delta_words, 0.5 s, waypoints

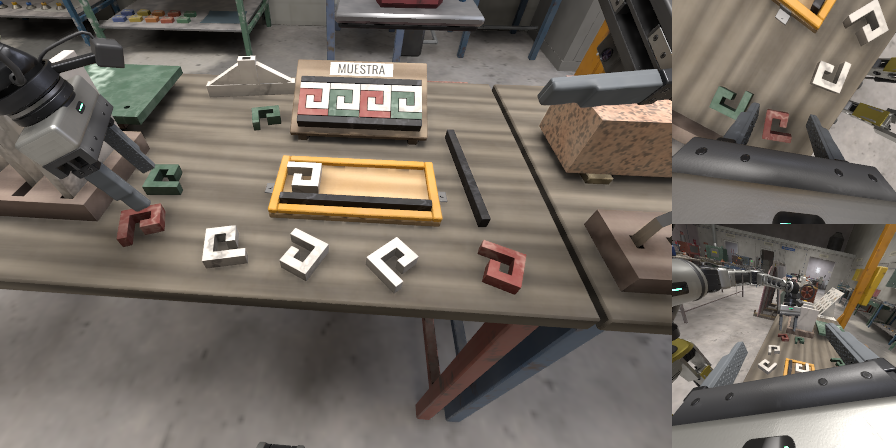R 165 97 288, -100 7 -4, -6 -40 91, 110. L -260 293 322, 32 94 9, 27 0 -96, 66. Base. Camera 379, 0 76 65, 100 0 0

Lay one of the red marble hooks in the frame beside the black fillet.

R right 0 L left 21 down 29 near 2 ccw 1 tipleft 1
